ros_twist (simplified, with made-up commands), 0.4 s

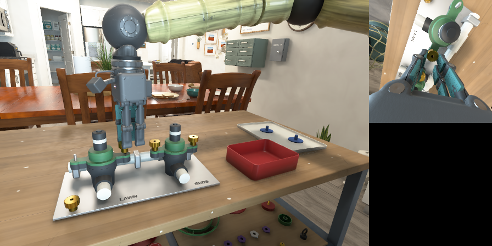R 662 275 921, 0 0 -100, 100 -3 0, 25. Camera 221 424 1105, 79 -53 -31, -55 -83 4

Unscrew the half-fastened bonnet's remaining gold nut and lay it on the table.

twist: {linear: {x: 0.025, y: 0.012, z: 0.002}, angular: {x: 0.00, y: 0.00, z: 1.88}}
gripper: {position: 0.019}
